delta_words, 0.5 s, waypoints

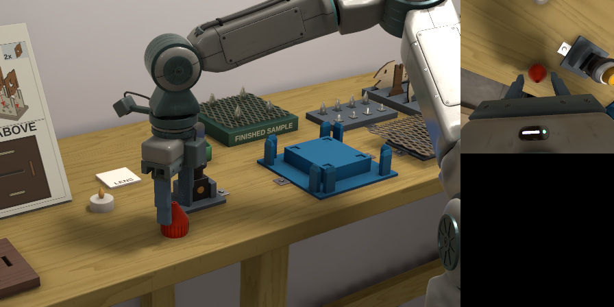R -76 533 1021, 0 100 -1, 41 1 91, 56. Camera 576, 1 40 92, 100 -1 0

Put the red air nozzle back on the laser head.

R down 26 tipaway 0 close 3
